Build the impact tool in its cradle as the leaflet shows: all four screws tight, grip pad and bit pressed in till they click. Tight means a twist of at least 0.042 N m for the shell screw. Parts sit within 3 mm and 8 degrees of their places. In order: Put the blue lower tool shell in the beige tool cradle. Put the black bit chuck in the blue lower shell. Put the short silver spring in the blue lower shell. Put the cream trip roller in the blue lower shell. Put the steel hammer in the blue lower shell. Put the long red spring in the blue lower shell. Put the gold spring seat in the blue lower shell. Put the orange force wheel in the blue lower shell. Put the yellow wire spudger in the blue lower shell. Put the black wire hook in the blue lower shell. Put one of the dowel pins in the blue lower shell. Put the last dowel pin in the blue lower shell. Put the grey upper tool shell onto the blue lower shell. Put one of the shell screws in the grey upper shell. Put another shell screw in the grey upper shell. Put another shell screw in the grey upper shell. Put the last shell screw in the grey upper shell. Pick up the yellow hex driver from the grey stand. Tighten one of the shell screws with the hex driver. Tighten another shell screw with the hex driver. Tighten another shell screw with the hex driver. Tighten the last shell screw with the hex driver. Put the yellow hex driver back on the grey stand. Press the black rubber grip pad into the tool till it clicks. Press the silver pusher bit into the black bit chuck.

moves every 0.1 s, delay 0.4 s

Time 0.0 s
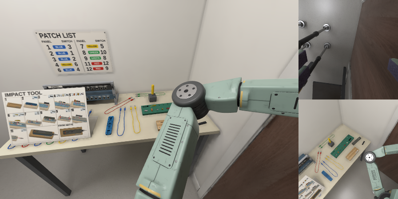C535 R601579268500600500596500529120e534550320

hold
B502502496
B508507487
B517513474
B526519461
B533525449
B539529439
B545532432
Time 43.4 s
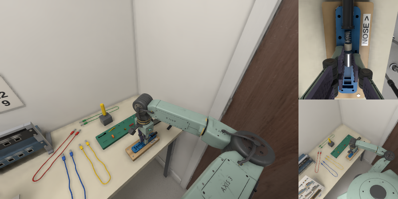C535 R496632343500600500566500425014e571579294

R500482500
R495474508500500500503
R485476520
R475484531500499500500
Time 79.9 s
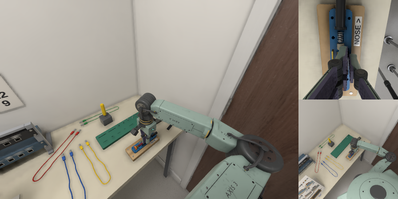C535 R499630341500600501568501426001e573579291

hold
hold
R500501500
hold
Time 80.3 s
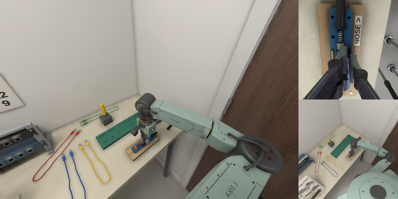C535 R498630341500600501568501426001e573579291

hold
R500498500
R500495500
R500495500
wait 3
R500501500
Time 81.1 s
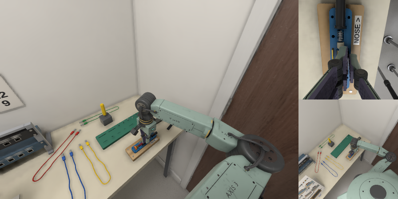C535 R498628341500600501568501426001e573578291

R499503499
R498504499
R499505500
R500505500
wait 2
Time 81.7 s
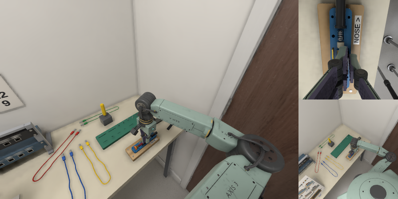C535 R498629341500600501568501426001e573578291

R500500500500501500500
hold
hold
R500500500500500500514
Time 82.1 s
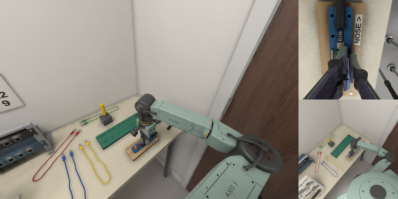C535 R498630341500600501568501427001e573579291

R500500500500500500503
R500492500
R499480500
R492473508500499500507
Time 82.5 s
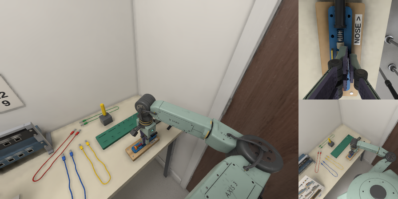C535 R498630341499600501567501426001e573579291

R479477520
R467486532
R461497537
R460502538
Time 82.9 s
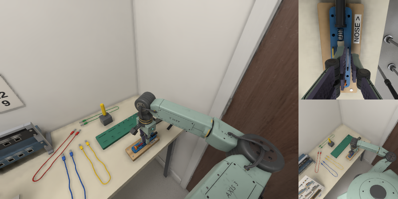C535 R498626341499600501567501426008e573577291

R460504538500500500500
R460504539
R459504540
R461506538
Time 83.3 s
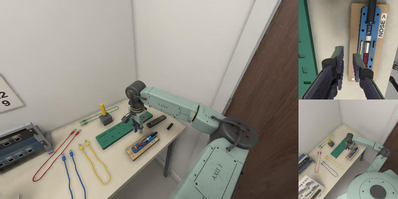C535 R486620352500600500568500427015e562572305

R464510535
R473516526
R485522515
R495520505
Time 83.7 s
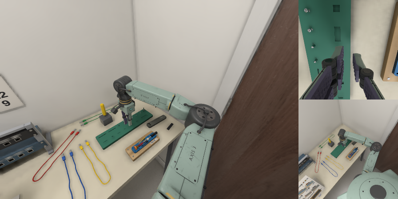C535 R469622369500600499568499427015e544571320

R500510501
hold
hold
R501504500500499500500
